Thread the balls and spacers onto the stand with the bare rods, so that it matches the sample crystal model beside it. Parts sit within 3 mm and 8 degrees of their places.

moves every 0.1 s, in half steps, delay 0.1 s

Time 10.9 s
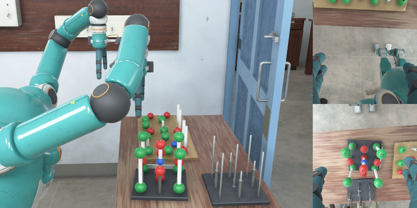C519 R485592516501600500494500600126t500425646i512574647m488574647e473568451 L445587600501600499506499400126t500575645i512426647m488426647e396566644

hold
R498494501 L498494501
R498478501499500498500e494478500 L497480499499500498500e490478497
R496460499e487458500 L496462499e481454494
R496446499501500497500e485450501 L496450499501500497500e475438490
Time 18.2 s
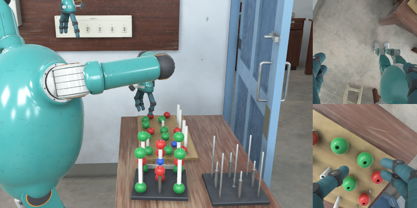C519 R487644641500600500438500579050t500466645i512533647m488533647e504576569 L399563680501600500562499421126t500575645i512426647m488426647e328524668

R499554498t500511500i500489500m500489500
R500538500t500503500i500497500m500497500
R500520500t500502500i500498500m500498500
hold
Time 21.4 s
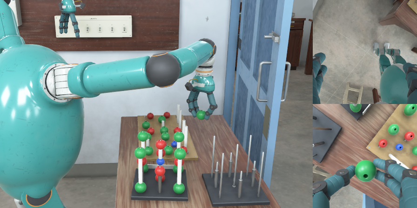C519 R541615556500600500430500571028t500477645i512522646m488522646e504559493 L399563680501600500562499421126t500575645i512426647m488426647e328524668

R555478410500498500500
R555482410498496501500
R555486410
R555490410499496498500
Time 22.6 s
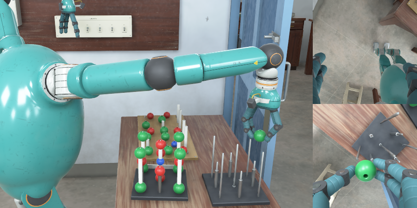C519 R577609499499600501425499566028t500477645i512522646m488522646e503561490 L399563680501600500562499421126t500575645i512426647m488426647e328524668

R511500483
hold
hold
hold
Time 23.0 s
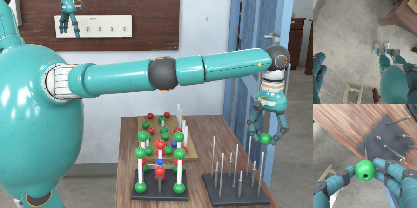C519 R579609495500600500425499566028t500477645i512522646m488522646e505562494 L399563680501600500562499421126t500575645i512426647m488426647e328524668

R499520503
R498538505
R499538504
R501530502
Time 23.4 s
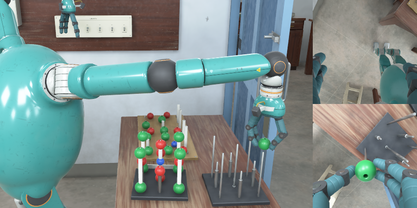C519 R579615496500600500425500566028t500477645i512522646m488522646e505564492 L400563680501600500562499421126t500575645i512426647m488426647e328524668

R501528502
R500532500
R499546498
R499562498
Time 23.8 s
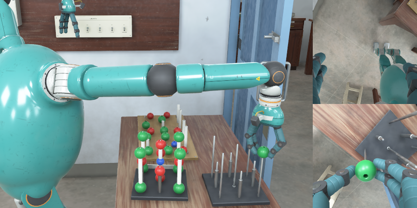C519 R579622496500600500425500566028t500477645i512522646m488522646e504566491 L399563680501600500562499421126t500575645i512426647m488426647e328524668

R500572500
R502570499
R500552500
R499534498
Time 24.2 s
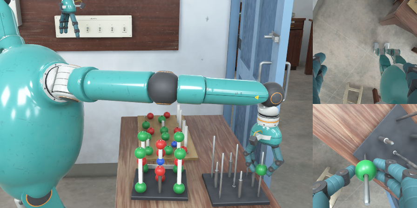C519 R579637496499600500425499566028t500477645i512522646m488522646e505571490 L399563680501600500562499421126t500575645i512426647m488426647e328524668

R499516498
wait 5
R501500497
hold
hold
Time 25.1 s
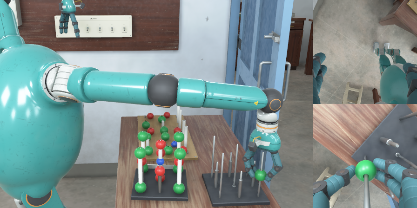C519 R579640496500600500425499566028t500477645i512522646m488522647e505573490 L399563680501600500562499421126t500575645i512426647m488426647e328524668

R499502498t500506498i500495499m500495499
R499504498t500502500i500498500m500498500
Rt500499500i500501500m500501500
Rt500498500i500502500m500502500
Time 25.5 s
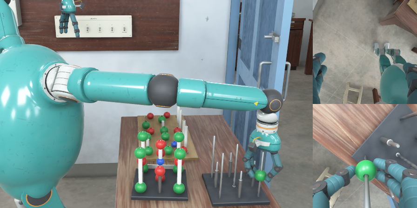C519 R579640496500600500425499566029t500477646i512523647m488523647e505573490 L399563680501600500562499421126t500575645i512426647m488426647e328524668

R501496497t500497500i500503500m500503500e499492503
R500488500t500496500i500504500m500504500
R501468502t500491500i500509500m500509499
R501446502
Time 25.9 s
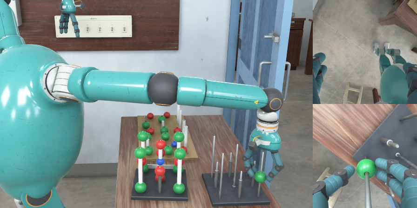C519 R578638496500600500425500566036t500473646i512526647m488527647e505572490 L400563680501600500562500421126t500575645i512426647m488426647e328524668

R499420503t500494500m500505500
R496402506
R483402519
R468412537
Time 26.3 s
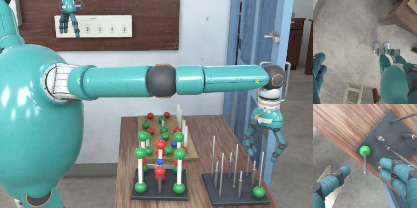C519 R578620497500600500425500566050t500466646i512533647m488533647e504566490 L400563680501600500562500421126t500575645i512426647m488426647e328524668

R452438557
R439466573
R431488580
R431502580
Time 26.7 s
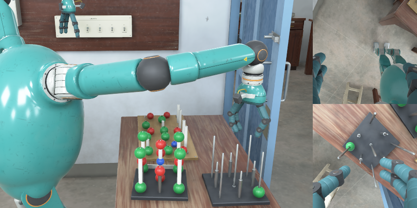C519 R566608510500600499425501566050t500466646i512533647m488533647e498559483 L399563680501600500562499421126t500575645i512426647m488426647e328524668

R431512580
R429516582
R429522582
R431528580e499494503
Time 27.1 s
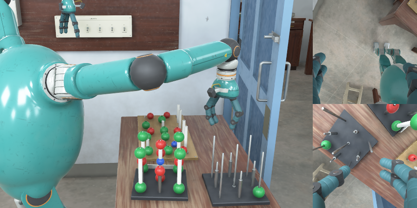C519 R550611527500600499425501566050t500466646i512533647m488533647e494557479 L399563680501600500562500421126t500575645i512426647m488426647e328524668

R432534577 Le500500500
R434536576
R433544575
R436536576
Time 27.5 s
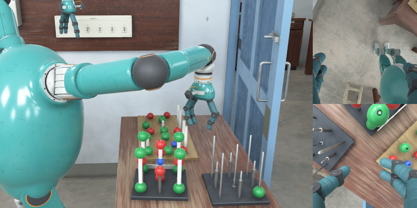C519 R535619544500600499425501566050t500466646i512533647m488533647e496558481 L400563680501600500562500421126t500575645i512426647m488426647e328524669

R435540574e527510533
R435542574e529508541
R434540576
R434540576
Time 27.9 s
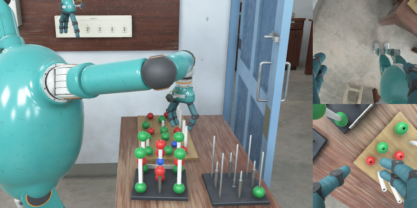C519 R520628561500600499425501566050t500466646i512533647m488533647e501560488 L399563680501600500562500421126t500575645i512426647m488426647e328524668

R433540575
R433540575
R433540575
R435540574
